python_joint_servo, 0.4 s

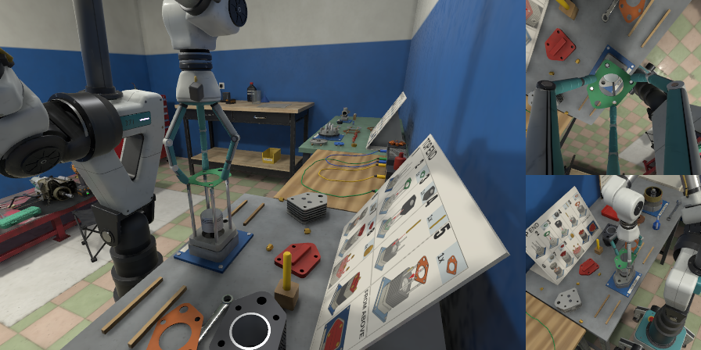R joints 150 28 -111 125 -47 73 77, 290 -13 194, -1 -1 -100, -100 -7 1, 76, tips 0 -44 198, 39 22 199, -39 22 199. Torso joints 259. Camera 612 -451 392, -37 86 -36, 92 39 -2
arm.servo_j([2.610, 0.484, -1.941, 2.182, -0.816, 1.282, 1.349])
arm.gripper.move(0.076)
arm.move_thumb(0.000, -0.044, 0.198)
arm.move_index(0.039, 0.022, 0.199)
arm.move_middle(-0.039, 0.022, 0.199)
torso.move(0.259)

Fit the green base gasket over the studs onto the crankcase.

arm.servo_j([2.598, 0.482, -1.950, 2.194, -0.833, 1.265, 1.358])
arm.gripper.move(0.062)
arm.move_thumb(0.000, -0.035, 0.197)
arm.move_index(0.026, 0.015, 0.197)
arm.move_middle(-0.026, 0.015, 0.197)
